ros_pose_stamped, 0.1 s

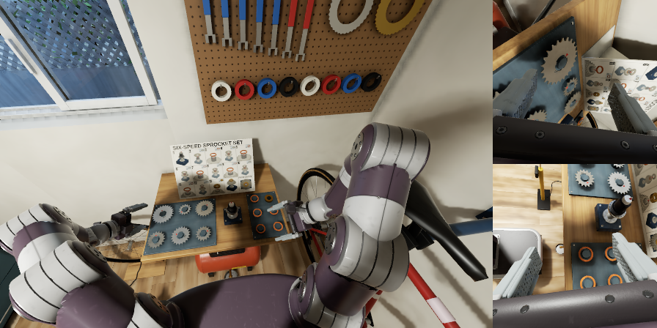R 315 -164 213, 19 65 -73, 94 8 32, 94. L 487 388 102, 66 -46 -60, 55 -26 80, 94. Base. Camera 22 -11 846, 69 -10 -71, -15 -99 0
right_pose: {position: {x: 0.3149, y: -0.1643, z: 0.2134}, orientation: {x: -0.587, y: -0.722, z: -0.338, w: 0.140}}
right_gripper: {position: 0.0940}
left_pose: {position: {x: 0.4872, y: 0.3880, z: 0.1018}, orientation: {x: 0.770, y: 0.454, z: 0.187, w: 0.408}}
left_gripper: {position: 0.0940}
base: {forward: 0.0000, left: 0.0000, turn_left: 0.000}

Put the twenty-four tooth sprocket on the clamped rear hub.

right_pose: {position: {x: 0.3150, y: -0.1643, z: 0.2134}, orientation: {x: -0.586, y: -0.722, z: -0.339, w: 0.140}}
left_pose: {position: {x: 0.4767, y: 0.3860, z: 0.1014}, orientation: {x: 0.799, y: 0.387, z: 0.200, w: 0.415}}
